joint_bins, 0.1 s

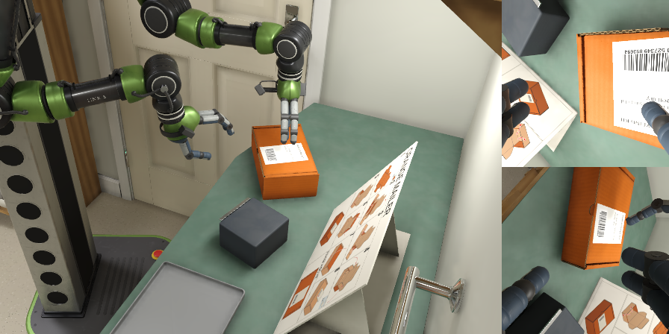R joints -11 -28 127 2 -92 -16, 383 -129 173, 66 34 -67, 59 31 74, 64, tips 0 -41 146, 12 40 147, -12 40 147. L joints -26 24 72 -7 -100 -66, 557 -77 154, -2 -54 -84, 2 84 -54, 100, tips 0 60 145, 12 -58 147, -12 -58 147. Torso joints 745. Base. Camera 436 -1145 908, 2 78 -62, 100 -1 2

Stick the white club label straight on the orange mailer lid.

128 128 128 128 128 128 131 128 128 128 128 128 128 128 128 128 138 124 137 130 124 120 202 128 128 128 128 128 128 128 128 128 128 128 128 128
